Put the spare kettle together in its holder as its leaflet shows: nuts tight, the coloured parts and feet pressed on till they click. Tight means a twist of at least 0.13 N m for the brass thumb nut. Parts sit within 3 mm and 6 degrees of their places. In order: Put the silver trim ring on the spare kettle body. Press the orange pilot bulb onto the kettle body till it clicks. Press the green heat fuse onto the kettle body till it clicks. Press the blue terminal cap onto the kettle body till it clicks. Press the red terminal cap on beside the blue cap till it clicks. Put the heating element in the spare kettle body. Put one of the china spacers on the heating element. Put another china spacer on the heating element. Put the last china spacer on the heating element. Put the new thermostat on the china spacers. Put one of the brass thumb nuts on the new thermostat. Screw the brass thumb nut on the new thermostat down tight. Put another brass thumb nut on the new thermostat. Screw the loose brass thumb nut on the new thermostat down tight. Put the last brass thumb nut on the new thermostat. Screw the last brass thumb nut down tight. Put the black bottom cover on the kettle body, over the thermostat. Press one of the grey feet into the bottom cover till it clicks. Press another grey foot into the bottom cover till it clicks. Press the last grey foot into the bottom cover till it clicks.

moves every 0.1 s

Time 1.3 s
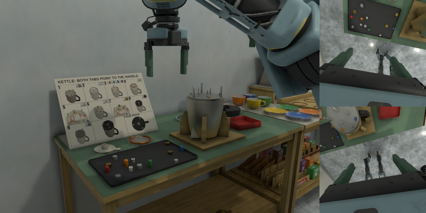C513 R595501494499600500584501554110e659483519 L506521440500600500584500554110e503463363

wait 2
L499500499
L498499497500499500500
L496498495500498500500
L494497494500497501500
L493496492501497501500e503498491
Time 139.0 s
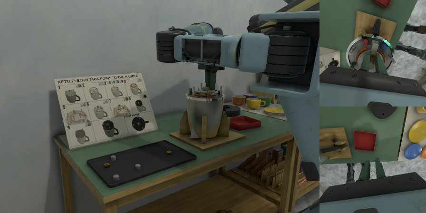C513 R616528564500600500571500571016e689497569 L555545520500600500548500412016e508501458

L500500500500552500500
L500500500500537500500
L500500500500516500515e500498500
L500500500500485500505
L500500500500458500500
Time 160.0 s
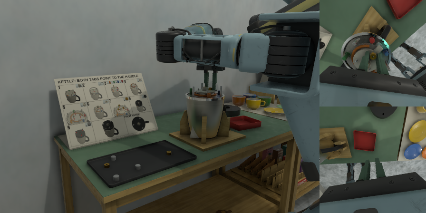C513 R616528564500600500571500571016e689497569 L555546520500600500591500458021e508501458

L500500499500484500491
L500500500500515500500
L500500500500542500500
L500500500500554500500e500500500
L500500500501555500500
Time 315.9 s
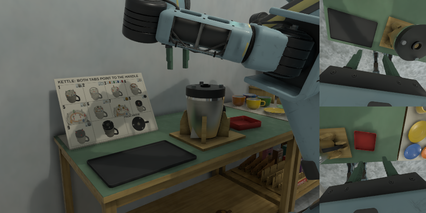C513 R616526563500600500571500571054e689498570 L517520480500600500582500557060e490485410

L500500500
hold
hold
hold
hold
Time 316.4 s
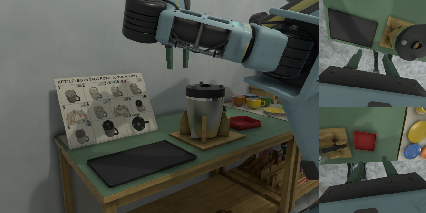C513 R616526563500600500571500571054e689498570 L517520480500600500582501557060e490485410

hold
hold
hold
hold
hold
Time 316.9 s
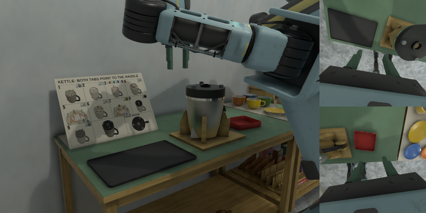C513 R616526564500600500571500571054e689498570 L517520480500600500582501557060e490485410

done
